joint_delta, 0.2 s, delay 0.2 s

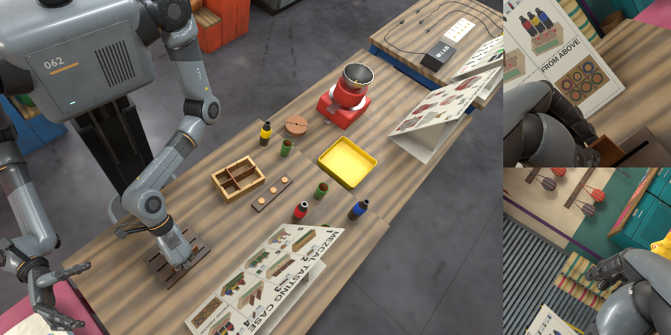R joints -30 12 1 101 -32 33 138, 459 -285 218, 60 79 14, 80 -60 0, 96, tips 17 -13 122, 29 106 123, 6 107 125, -18 107 121. L joints 21 8 -62 89 -17 -78 76, 498 -71 82, 7 -1 -100, -99 -8 -7, 0, tips 17 -39 123, 24 -53 124, 6 -52 124, -13 -41 65. Torso joints 817. Camera 748 -98 979, -35 38 -86, 63 78 8

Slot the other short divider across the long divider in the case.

Rt500500500i500500500m500500500r500500500 L461542517590482387560500t506465481i498519491m500516491r500500495
